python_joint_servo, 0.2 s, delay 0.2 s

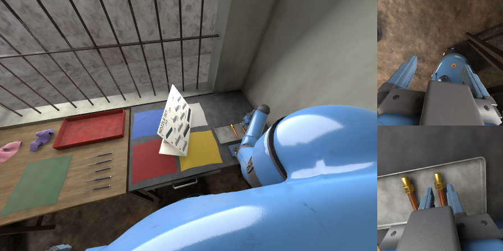R joints 55 27 71 10 -87 -44, 431 -649 893, 25 -5 -97, -19 -98 0, 29. L joints 73 0 108 0 -108 -28, 180 550 883, 0 0 -100, 71 -71 0, 94. Torso joints 745. Base. Head -25 54. Camera 96 -30 1661, 53 -24 -81, -41 -91 0
right.servo_j([0.959, 0.466, 1.246, 0.176, -1.526, -0.762])
right.gripper.move(0.029)
left.servo_j([1.280, -0.005, 1.881, -0.003, -1.879, -0.496])
left.gripper.move(0.094)
torso.move(0.745)
base.move(0.000, 0.000, 0.000)
head.move(-0.428, 0.947)

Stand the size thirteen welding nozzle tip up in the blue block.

right.servo_j([0.960, 0.457, 1.210, 0.176, -1.483, -0.770])
